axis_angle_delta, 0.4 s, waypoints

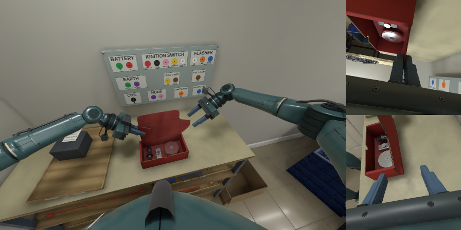R 540 -138 139, -13 76 -64, 99 16 0, 65. L 482 109 125, 8 -76 -64, 99 10 0, 5. Base. Camera 113 -7 553, 75 -6 -66, -7 -100 0

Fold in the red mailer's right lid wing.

right position: 3.1 1.3 -1.0; rotation: -0.25 -0.14 0.96 0.2
left position: 0.1 0.1 0.0; rotation: -0.09 0.31 0.95 0.6; gripper: 0.0
base: 0.0 0.0 0.0
